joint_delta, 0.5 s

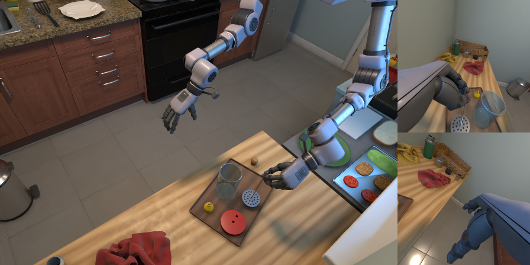R joints 29 -16 54 159 48 -168, 623 0 261, 0 0 -100, 100 0 0, 96, tips 15 -12 123, 26 105 124, 5 106 125, -16 106 122, -40 102 103. L joints -2 24 81 60 -31 14, 506 353 234, 30 -64 -71, -91 -42 0, 2, tips 15 -37 124, 21 -53 125, 5 -54 126, -11 -48 122, -29 -50 109. Torso joints 795. Base. Camera 1046 583 998, -45 -51 -74, -80 60 7

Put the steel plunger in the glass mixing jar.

R501500499500500500500 L458550697384411703498t501487496i500506498m500506498r500500500l500500500
